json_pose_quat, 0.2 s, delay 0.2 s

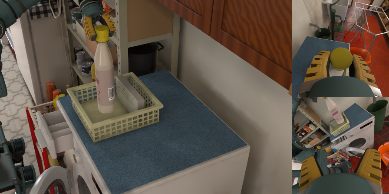R 475 -72 343, -9 86 -50, 92 -12 -38, 87. L 470 502 390, 81 3 -59, 4 -100 0, 43. Camera 1566 104 941, -73 37 -57, 45 89 0
{"right": {"position": [0.475, -0.072, 0.343], "rotation": [0.439, -0.707, -0.498, -0.243], "gripper": 0.087}, "left": {"position": [0.470, 0.502, 0.390], "rotation": [0.008, -0.892, -0.016, -0.452], "gripper": 0.043}}

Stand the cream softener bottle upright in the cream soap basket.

{"left": {"position": [0.469, 0.502, 0.324], "rotation": [0.008, -0.892, -0.017, -0.452], "gripper": 0.033}}
